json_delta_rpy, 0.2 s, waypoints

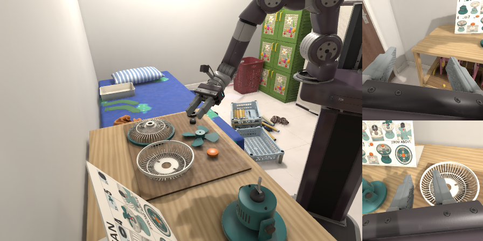R 378 -520 222, 89 -19 -42, -22 -98 -3, 36. L 317 221 181, 97 -21 -7, -22 -93 -30, 94. Base. Camera 983 -205 564, -75 -46 -48, -50 87 -5

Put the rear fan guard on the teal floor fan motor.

{"right": {"position": {"x": 17.5, "y": 1.9, "z": -46.2}, "rotation": {"roll": -2.1, "pitch": 8.7, "yaw": 5.4}}, "left": {"position": {"x": 0.0, "y": 0.2, "z": -0.1}}, "base": {"forward": 0.1, "left": 0.2, "turn_left": 0.0}}
